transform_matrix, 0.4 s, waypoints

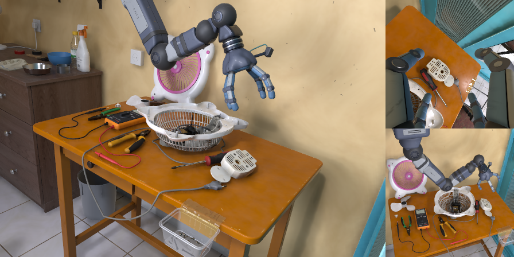R 541 -9 1052, 49 0 -87, -13 -99 -7, 131, tips 0 -74 146, 74 0 147, 0 73 147, -74 0 147. Base. Camera 881 -819 1310, -50 77 -39, 81 58 10
matrix: 0.863 -0.128 0.489 0.541 -0.144 -0.990 -0.004 -0.009 0.485 -0.067 -0.872 1.052; gripper: 0.131; thumb: 0.000 -0.074 0.146; index: 0.074 0.000 0.147; middle: 0.000 0.073 0.147; ring: -0.074 0.000 0.147
base: 0.000 0.000 0.000

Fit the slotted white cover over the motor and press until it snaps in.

matrix: 0.863 -0.128 0.489 0.541 -0.144 -0.990 -0.004 -0.009 0.484 -0.067 -0.872 0.957; middle: 0.000 0.074 0.147; ring: -0.074 0.000 0.146
